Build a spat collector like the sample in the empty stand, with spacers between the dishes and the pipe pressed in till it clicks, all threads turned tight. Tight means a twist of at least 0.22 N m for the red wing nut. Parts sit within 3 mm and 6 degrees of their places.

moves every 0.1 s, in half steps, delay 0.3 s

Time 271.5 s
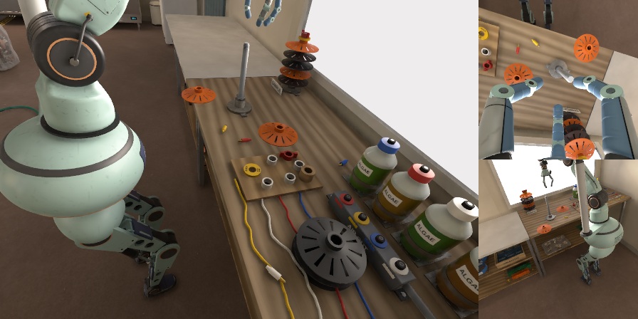C542 R523539474481598498489500599056t500464647i531518647m469518646e467475420

R491548514503490490500
R496544505502496496500
R498536501
hold
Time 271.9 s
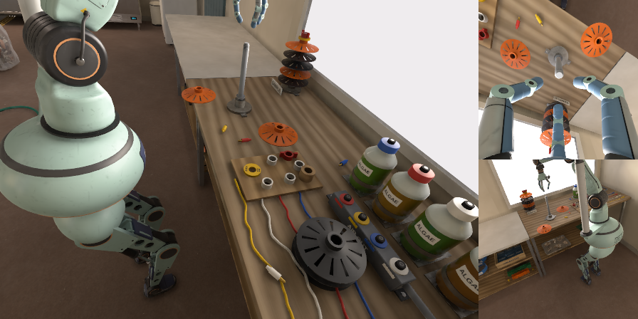C542 R518546481499600499473501596056t500464647i531518647m469518646e461471420

R500506500
hold
hold
R502484493
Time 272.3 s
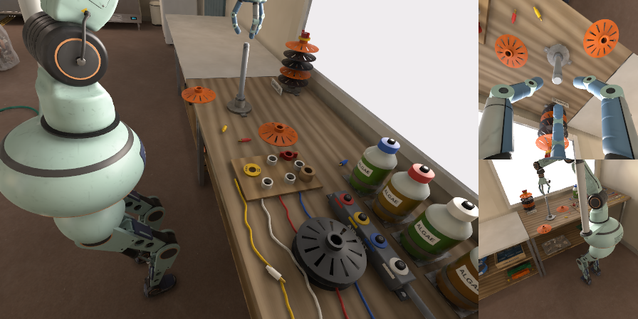C542 R518552482500600499472500596056t500464647i531518647m469518646e461472420

R506468481
R515462449
R525464419
R531470397
R536484387
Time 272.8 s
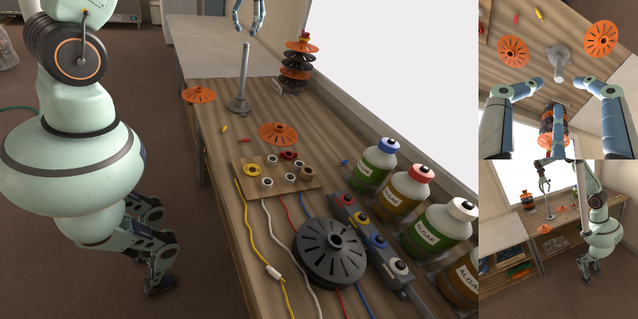C542 R519548479500600500472500596056t500464647i531518647m469518646e460469416

R539504381
R539522381
R538536383
R537542385
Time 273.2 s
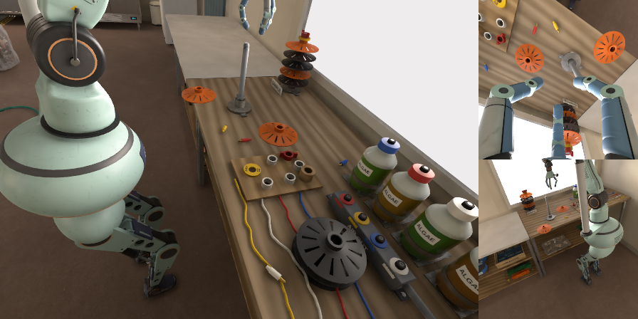C542 R526543455500600500472500596056t500464647i531518647m469518646e457464405

R537546385
R537546385
R538546387
R538546387
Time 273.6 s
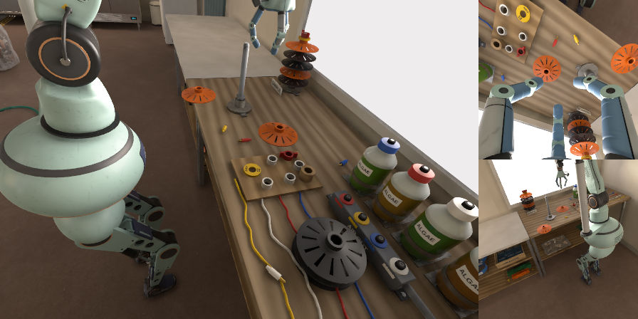C542 R534551430499600500472499596056t500464647i531518647m469518646e459463398

R537548385
R536546387
R538546387
R538546387
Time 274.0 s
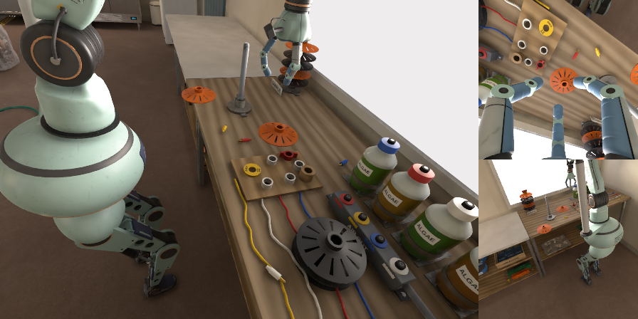C542 R542561405499600501472499596056t500464647i531518647m469518646e465465392

R537546388
R537546388
R538548387
R537548385
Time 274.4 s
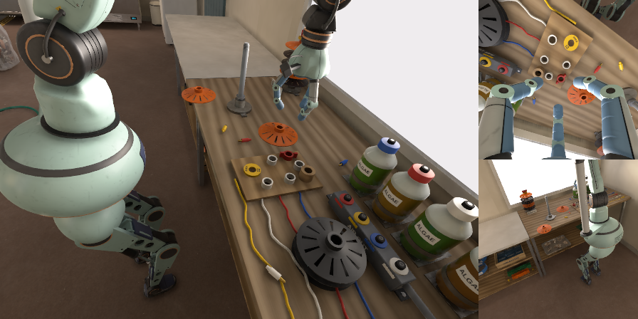C542 R550571379499600501472499596056t500464647i531518647m469518646e475470384

R537546388
R537546388
R537548388
R536548391
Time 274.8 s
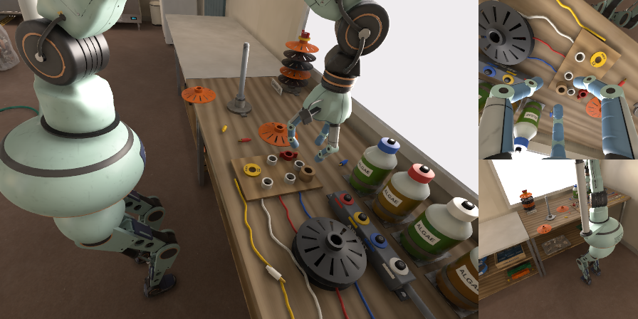C542 R558582354500600501472499596056t500464647i531518647m469518646e486480372

R533550403
R529550419
R521544447
R510534473
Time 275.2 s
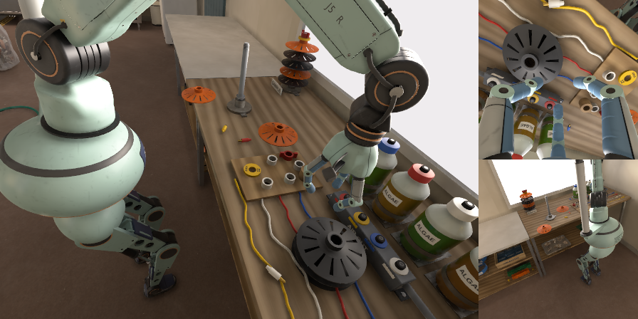C542 R566592330499600501472499596056t500464647i531518647m469518646e495494359

R504518492
hold
hold
hold
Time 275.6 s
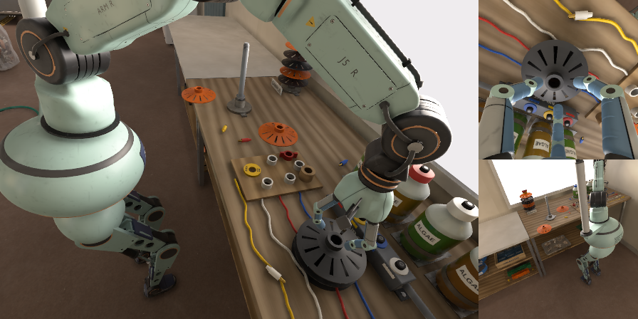C542 R569601319500600500472499596056t500464647i531518647m469518646e499502353

R504516499
R508532497
R506540498
R503534500
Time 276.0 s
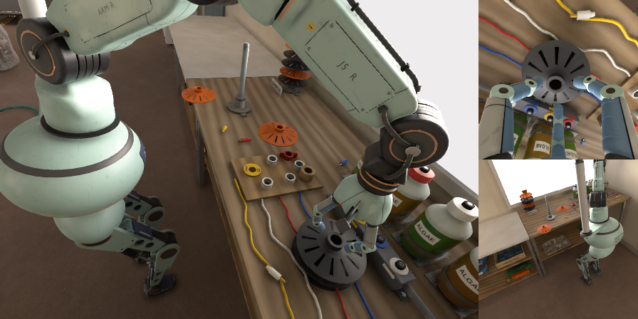C542 R570601319500600500472500596056t500464647i531518647m469518646e499503353

R500520500
hold
hold
Rt500506500i495497500m505497500
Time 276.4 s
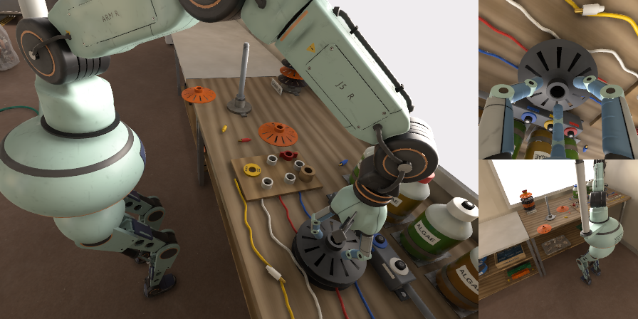C542 R571609319500600500472500596056t500464647i531518647m469518646e501507352

Rt500512500i489494500m510494500
Rt500513500i489494500m510494500
Rt500511500i489494500m510494500
Rt500503500i498499500m504498500
